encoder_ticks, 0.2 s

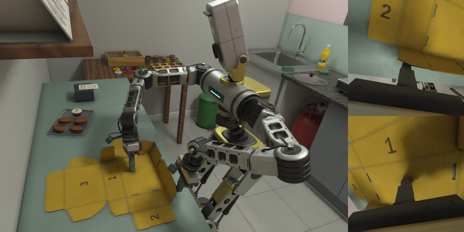R joints 86 17 -101 81 96 -58 64, 484 24 15, 3 35 -94, -5 -94 -35, 0. L joints 107 65 -123 131 76 -60 66, 357 212 40, 19 -15 -97, -5 -99 14, 0. Torso joints 348. Base. Camera 703 813 742, -39 -78 -49, -91 41 7
3021,2245,895,2967,3144,1390,2775,0,3263,2784,649,3543,2916,1367,2802,0,348,0,0,2048

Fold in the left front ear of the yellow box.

3006,2237,886,2950,3139,1397,2768,0,3249,2736,672,3464,2956,1380,2767,0,347,0,0,2048
